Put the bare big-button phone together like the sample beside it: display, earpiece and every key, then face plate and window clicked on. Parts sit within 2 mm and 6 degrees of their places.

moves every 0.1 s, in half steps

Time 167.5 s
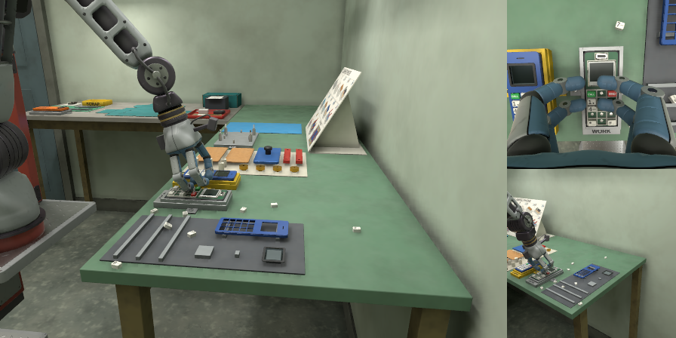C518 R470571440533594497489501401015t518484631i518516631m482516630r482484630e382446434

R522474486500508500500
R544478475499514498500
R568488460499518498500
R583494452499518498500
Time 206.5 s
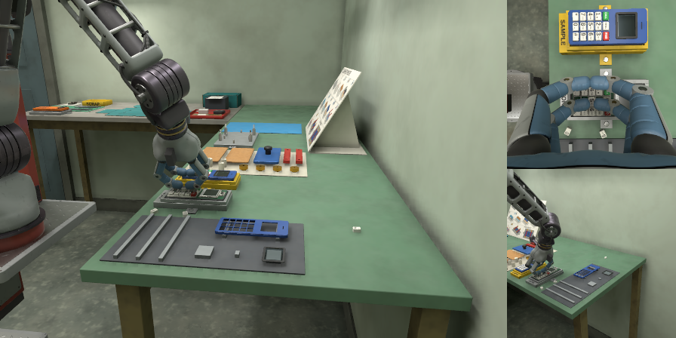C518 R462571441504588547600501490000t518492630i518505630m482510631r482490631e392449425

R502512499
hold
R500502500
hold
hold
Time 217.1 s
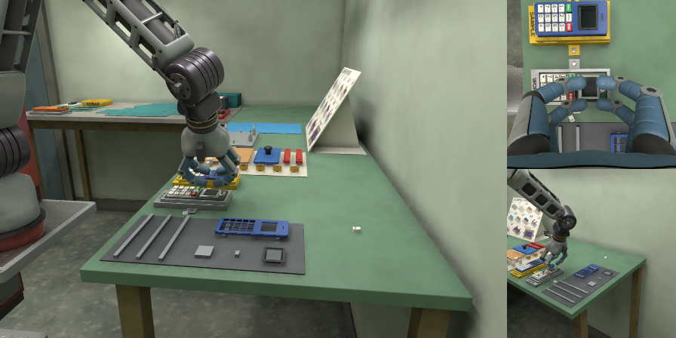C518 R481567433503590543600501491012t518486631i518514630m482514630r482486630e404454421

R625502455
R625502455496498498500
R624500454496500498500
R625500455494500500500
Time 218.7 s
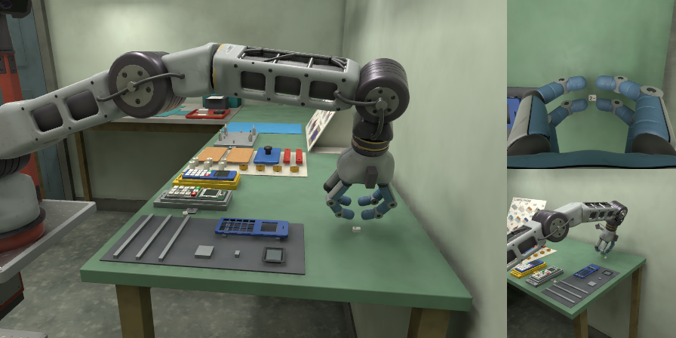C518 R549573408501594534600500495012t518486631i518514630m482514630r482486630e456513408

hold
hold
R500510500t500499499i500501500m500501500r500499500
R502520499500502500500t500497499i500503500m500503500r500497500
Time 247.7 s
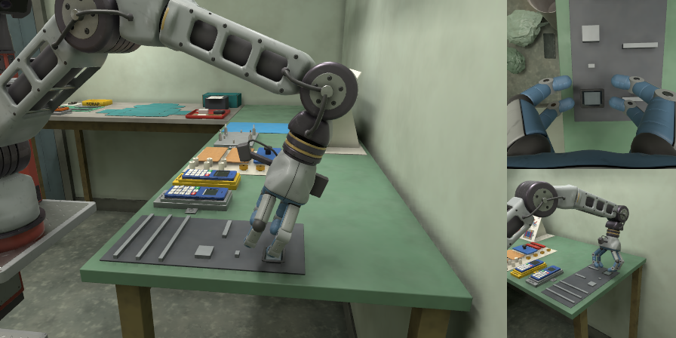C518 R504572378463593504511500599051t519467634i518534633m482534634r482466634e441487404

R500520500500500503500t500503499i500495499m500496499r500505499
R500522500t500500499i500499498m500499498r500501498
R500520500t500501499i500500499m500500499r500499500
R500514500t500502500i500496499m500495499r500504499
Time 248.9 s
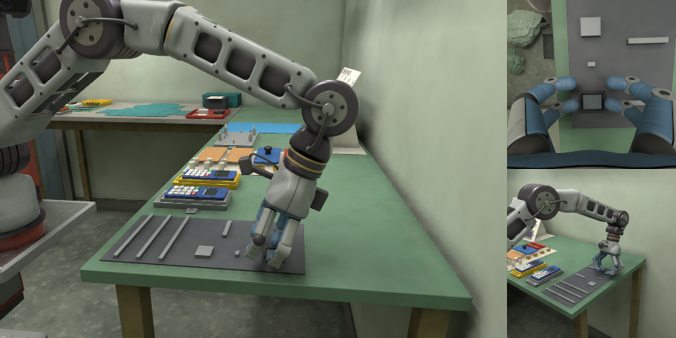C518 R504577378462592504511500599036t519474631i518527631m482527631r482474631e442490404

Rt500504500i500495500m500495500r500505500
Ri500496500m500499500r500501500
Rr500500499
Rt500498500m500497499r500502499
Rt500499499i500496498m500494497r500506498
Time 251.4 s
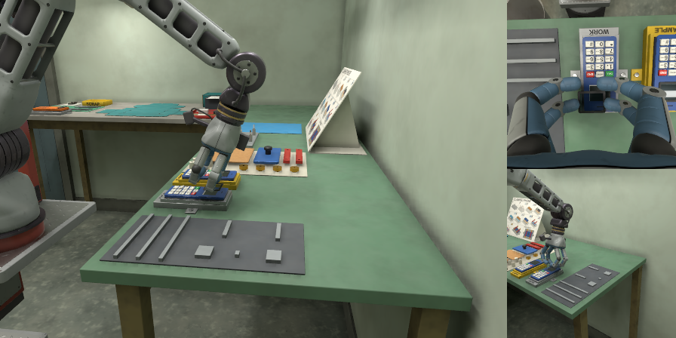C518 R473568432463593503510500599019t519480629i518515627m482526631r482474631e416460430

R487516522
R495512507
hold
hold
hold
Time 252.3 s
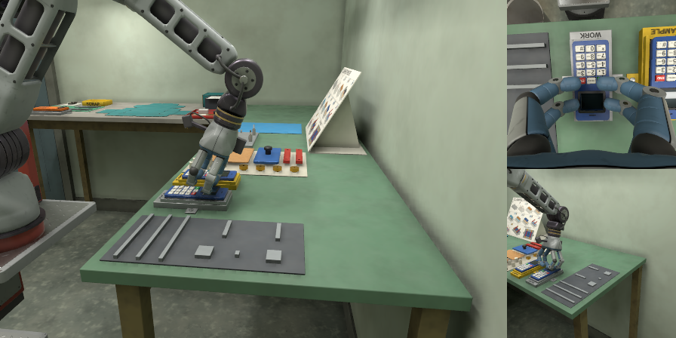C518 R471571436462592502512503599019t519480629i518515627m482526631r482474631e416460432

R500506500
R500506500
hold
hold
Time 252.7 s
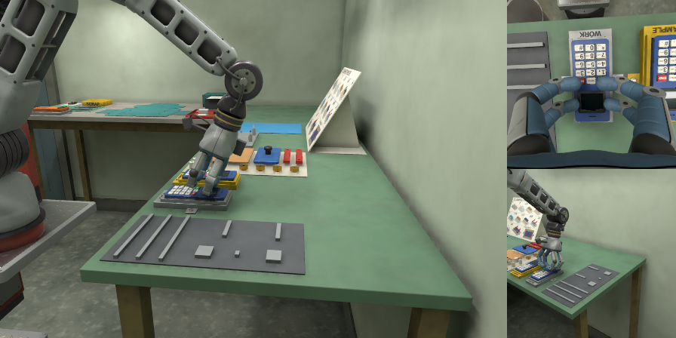C518 R471572436462592502512503599019t519480629i518515627m482526631r482474631e417460432

hold
Rt500499500i500502500m500491496r500509496
Rt500495501i500508502m500497498r500503498
Rt500491502i500514503m500503499r500497500
Rt500490502i500515503m500506500r500495500
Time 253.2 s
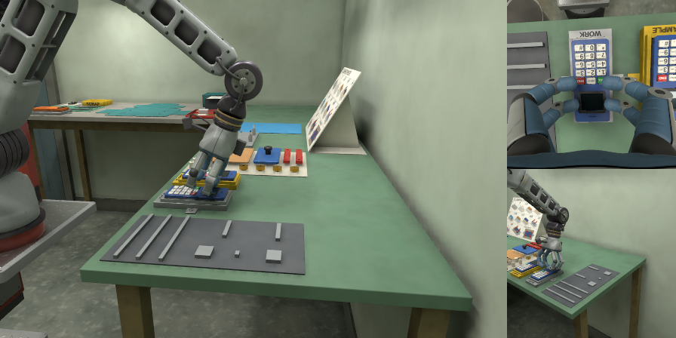C518 R471572436462592502512503599036t519473630i518524630m482527630r482473630e417460432

Rm500507500r500494500
Rt500497500m500504500r500496500
hold
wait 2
R500498500
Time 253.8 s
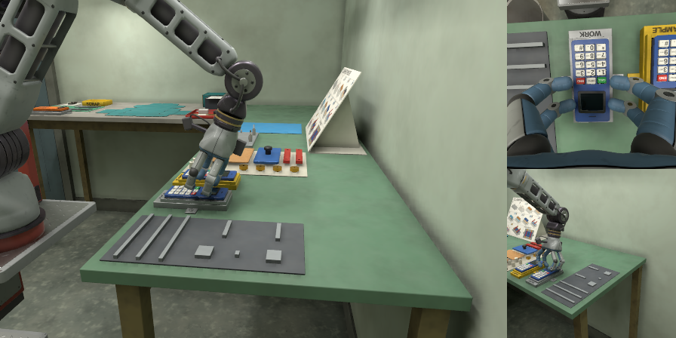C518 R471572436462592502512503599048t519468630i518532631m482532630r482468630e417460432

R500496500
R500492500
R500492500
hold
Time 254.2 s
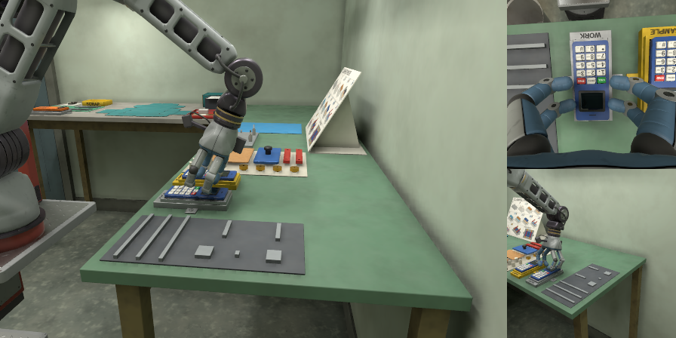C518 R471570436462592502512503599048t519468630i518532631m482532630r482468630e416460432

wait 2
R497500500t500503500i500497500m500497500r500503500
Rt500506500i500493500m500493500r500507500
R497500500t500509500i500490500m500490500r500510500
R499502498t500505500i500495500m500495500r500505500
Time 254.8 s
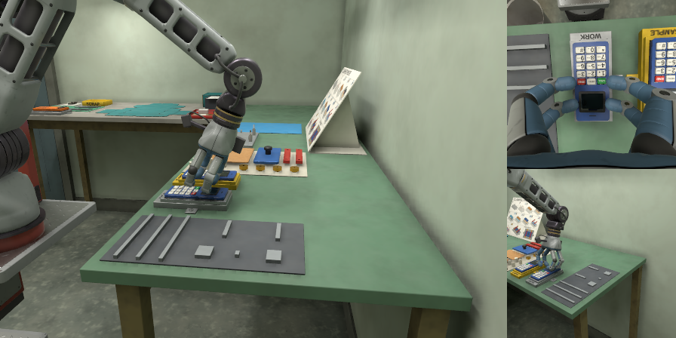C518 R471570436462592502512503599039t519472630i518528631m482528630r482472630e416460432

Rt500503500i500495500m500495500r500505500
R500502500t500501500i500496500m500496500r500504500
Rt500502500
R500504500t500503500
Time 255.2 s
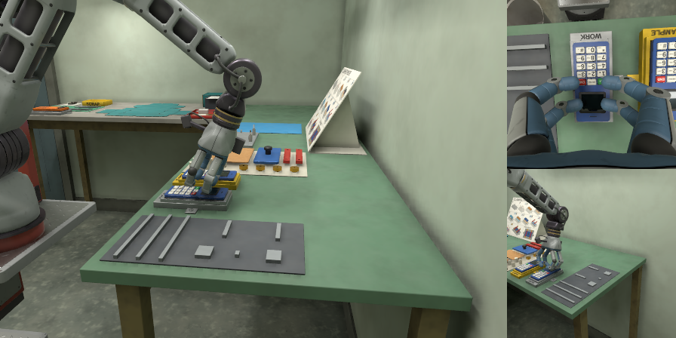C518 R471571435462592502512503599027t519477630i518521631m482521630r482479630e416460432

R500510500t500501499i500497499m500497499r500503499
R500516500t500505498i500490496m500490496r500510496
R500520500t500501500i500501500m500500501r500500501
R499522498i500503501m500503502r500497502
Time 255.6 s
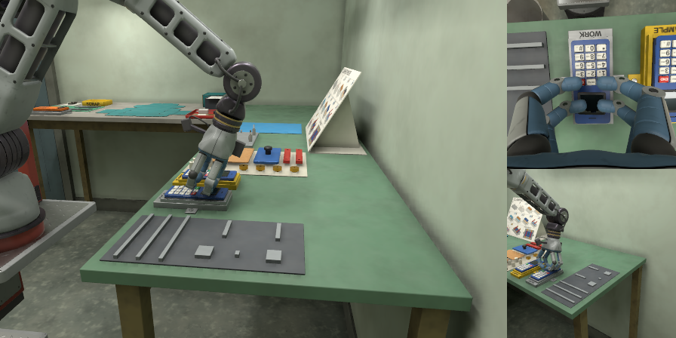C518 R471573436462593502512503599018t519481629i518515629m482516627r482485628e417460432

R499526498m500506504r500494503
R499530498m500506505r500493504
Rm500507507r500492506
R500526497m500508508r500491507
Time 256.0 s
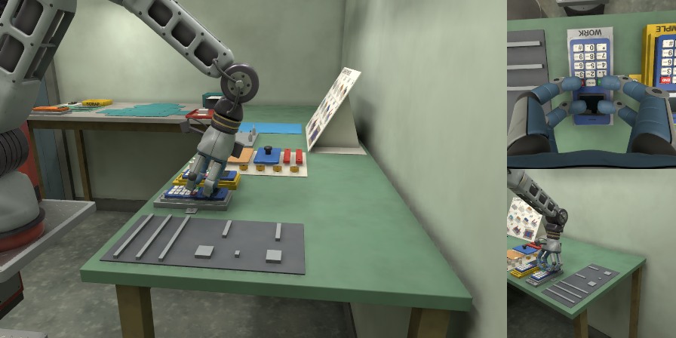C518 R471573436464593502512503599024t519480630i518520630m482516625r482485626e416460432

R500516497500500506500m500509509r500490507
R500502497m500510510r500489508
R502488499m500511510r500488508
R500478500m500512509r500489507
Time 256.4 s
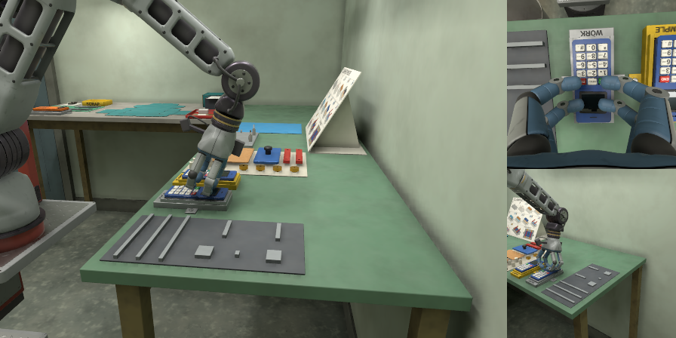C518 R471572435463593502512503599024t519480630i518520630m482519631r482478632e416460432

R498482501r500493504
Rm500501500r500503498
Rm500494495r500507495
Rr500507496
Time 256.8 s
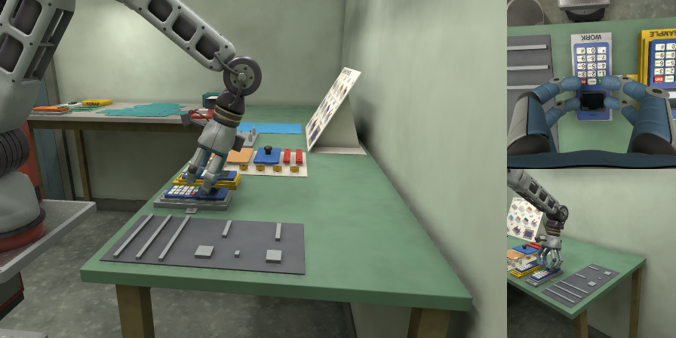C518 R471569435462592502512503599024t519480630i518520630m482525635r482476633e415460432

Rm500495496
R500494500t500496500i500504500m500501498r500498499
R500482500t500493500i500508500m500506499r500493499
R500464500t500490501i500510501m500510500r500490500
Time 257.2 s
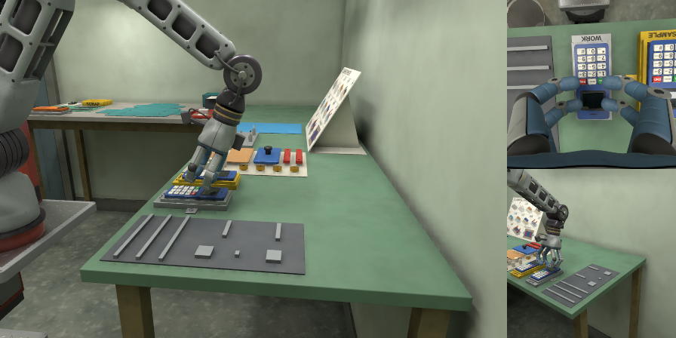C518 R471568435462592502512503599031t519476630i518523630m482523631r482477630e415459432

R500442500t500489503i500511503m500511503r500489503
R500420500t500492504i500510505m500510505r500491505
R504400499
R511398498t500498502r500497503
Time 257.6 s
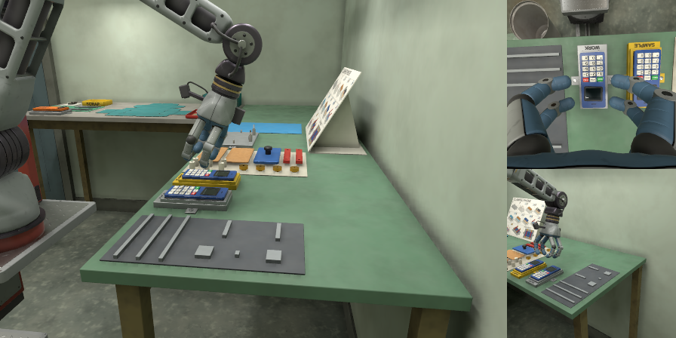C518 R471552435462592502512503599054t519465634i518535635m482535635r482465635e409456432

R521416497i500501501
R529444496
R531474497
R524494498t500499501
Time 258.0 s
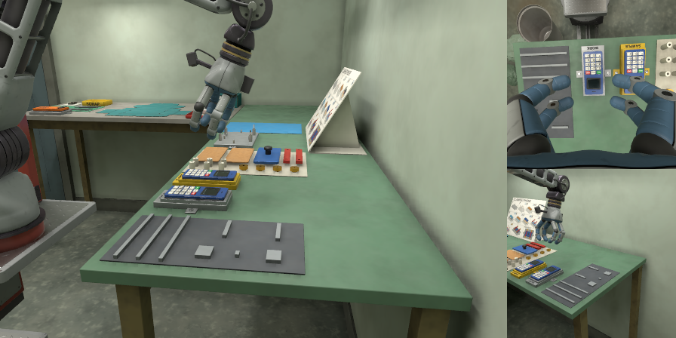C518 R476539435462592502512503599056t519465635i518536636m482536636r482464636e409456432

R513502500
hold
hold
R490502503t500501499i500499499m500499499r500501499
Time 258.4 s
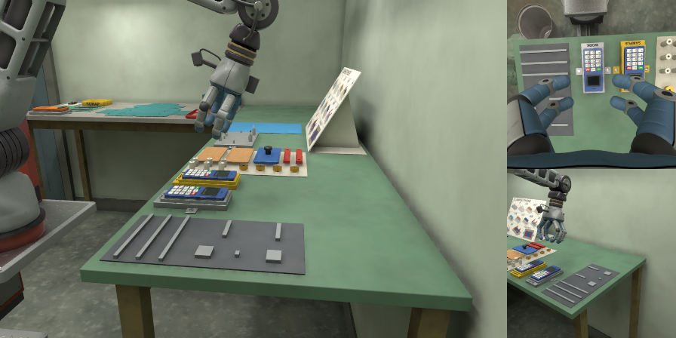C518 R478539435462592502512503599057t519464636i518536636m482536636r482464636e411457432

R477502507501500502500t500505494i500495495m500495495r500504494
R457498511i500495495r500505495
R442500516501500502500i500495496m500496496r500504496
R425506520503500503500t500501499i500496499m500496499r500504499
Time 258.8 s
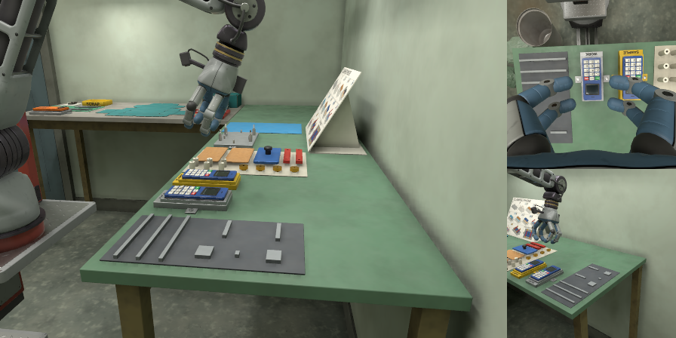C518 R470539437461592502511502599046t519469631i518531631m482531631r482469631e404453432

R416522522t500501500i500495500m500495500r500504500
R425548520501500504500t500502500i500495500m500495500r500505500
R442574516t500503500i500495500m500495500r500505500
R464592510503498503500t500504500i500495500m500495500r500505500
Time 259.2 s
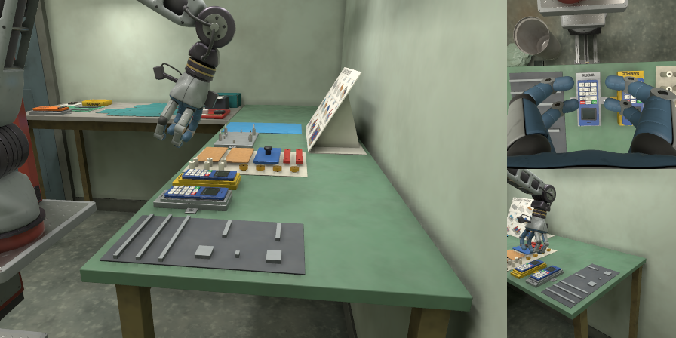C518 R455549441459591503511502599039t519471630i518525631m482525631r482474631e396450433

R478592505503498503500t500506500i500495500m500495500r500505500
R491582502503500503500i500495500m500495500r500505500
R496564501t500504500i500495500m500495500r500505500
R498544501501500502500t500503500i500495500m500495500r500505500
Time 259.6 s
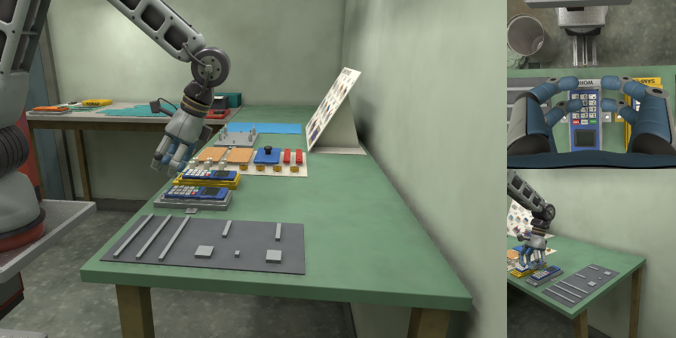C518 R452564442457590504511500599028t519476630i518520631m482520631r482479631e402453434

R500528500t500504500i500495500m500495500r500505500
R500514500t500504500i500495500m500495500r500505500
Rt500504500i500495500m500495500r500505500
Rt500504500i500495500m500495500r500505500
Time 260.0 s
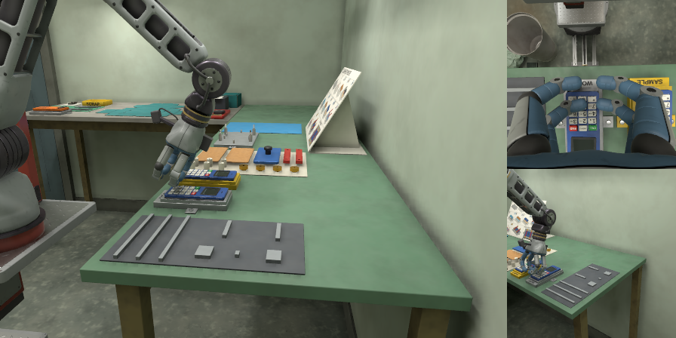C518 R451569442456590505511500599016t519481631i518514631m482514631r482486631e405454434

Rt500505500i500495500m500495500r500505500
Rt500505500i500495500m500495500r500505500
Rt500505500i500495500m500495500r500505500
Rt500505500i500495500m500495500r500505500
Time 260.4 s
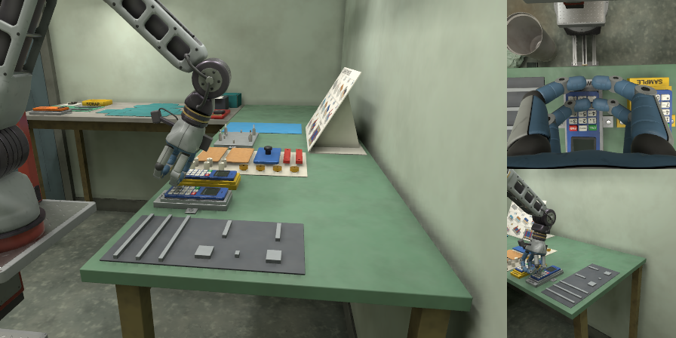C518 R451569442456590505511500599005t519487631i518508631m482508631r482491631e405454434

Rt500505500r500505500
R502502499t500505500
R502506499t500505500r500503499
R503508500t500501499i500497499m500496498r500504498
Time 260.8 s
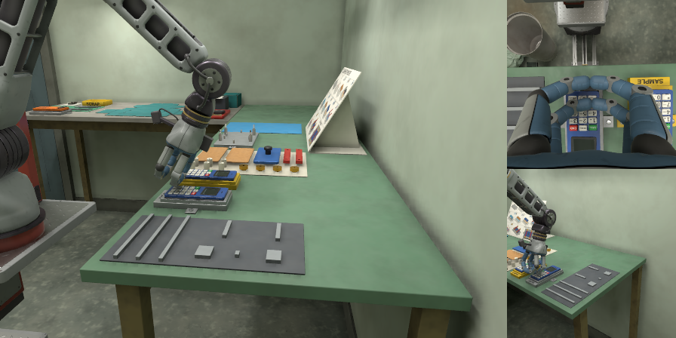C518 R452570442456590505511500599000t519492631i518506631m482507632r482494632e405454434

R503508500t500502498i500495497m500494497r500506497
R506506500
R507504499
Ri500496498r500505497
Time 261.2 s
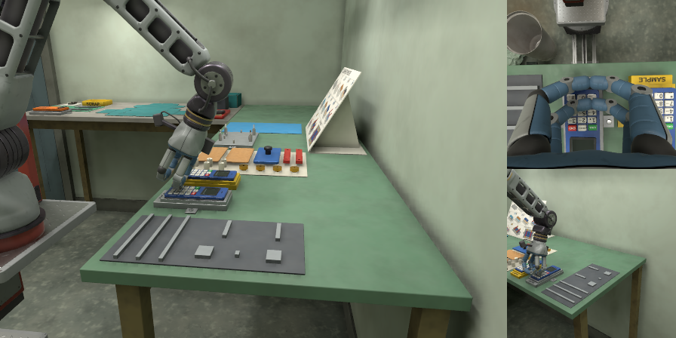C518 R453571442456590505511500599000t519492631i518505631m482506632r482494632e407455434

R504500499m500495497
R507500499r500504497
R507500499m500496497
R506500500i500497498
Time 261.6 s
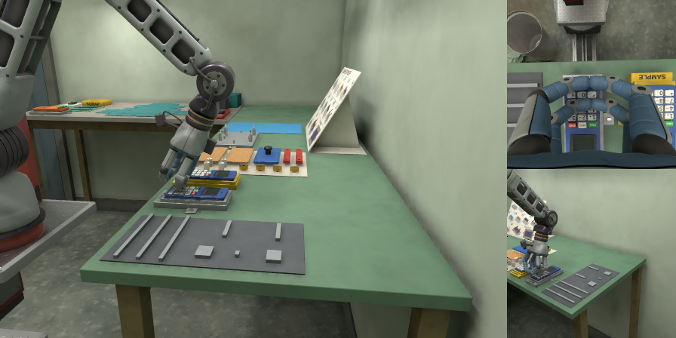C518 R454571441456590505511500599000t519492631i518505631m482506631r482494631e408455434

R504498499t500502499r500504498
R504494499r500503498
R504490499t500501499
R508488501m500497498
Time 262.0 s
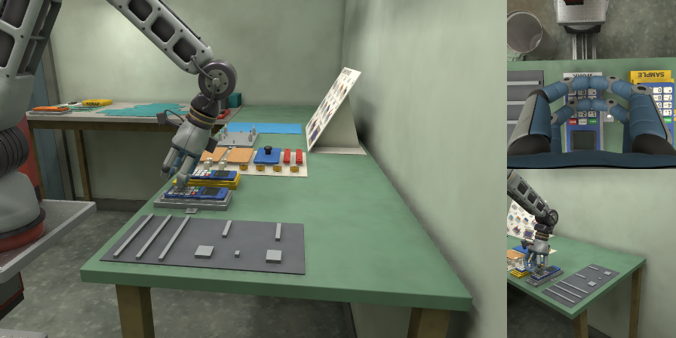C518 R455570441456590505511500599000t519492631i518505631m482506631r482494631e408455434

R511488498
R511492498
R507496499r500503498
hold
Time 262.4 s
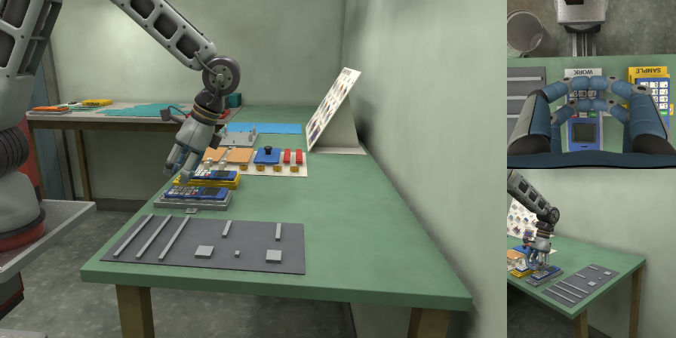C518 R457568441456590505511500599000t519492631i518504631m482506631r482494631e408455434

hold
R500488500i500498498
R500474500t500496500i500503500m500503500r500497500
R500456500t500484504i500518504m500518504r500482504
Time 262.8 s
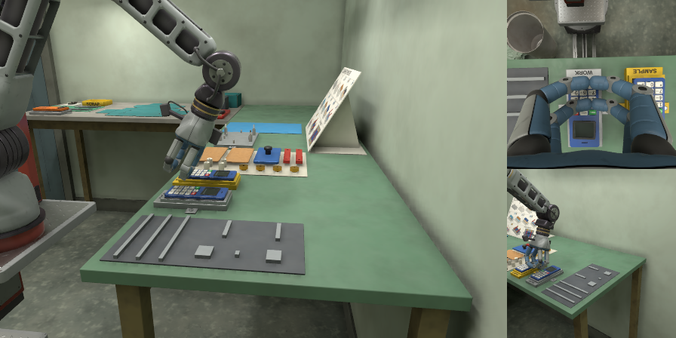C518 R457565441456590505511500599001t519489631i518506631m482508631r482492631e407455434

R502442499t500474505i500529505m500530505r500470505
R506422498t500477504i500528504m500528504r500472504
R513408497m500517502r500483502
R528410492
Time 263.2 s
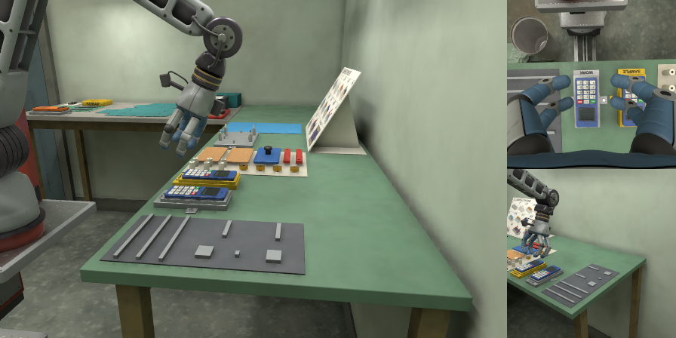C518 R459548441457590505511500599056t519464636i518535635m482537636r482463636e401452433

R542426488t500499500m500501500r500499500
R552458484i500500501
R554484483
R544500486
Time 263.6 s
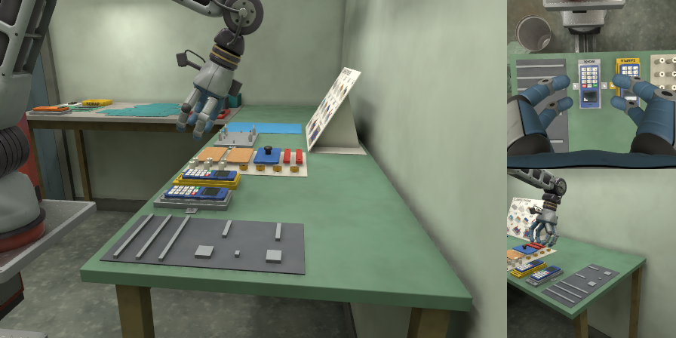C518 R469540437456590505511500599057t519464636i518536636m482537636r482463636e405454432

R529502491
Rm500499500r500501500
R504500499
hold
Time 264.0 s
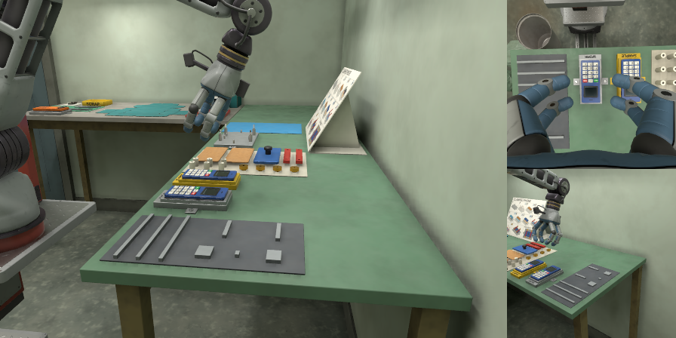C518 R472540437456590505511500599057t519464636i518536636m482537636r482463636e409456432

hold
hold
hold
hold
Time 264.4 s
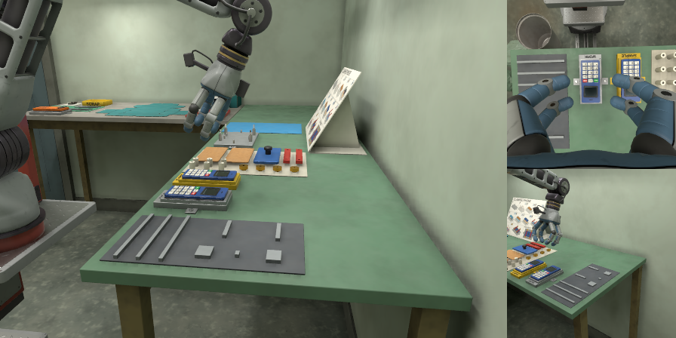C518 R472540437456590505511500599057t519464636i518536636m482536636r482464636e409456432

hold
hold
hold
hold
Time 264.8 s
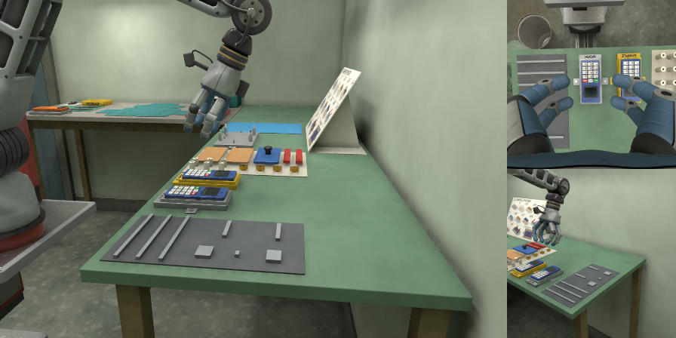C518 R472540437456590505511500599057t519464636i518536636m482536636r482464636e409456432

done
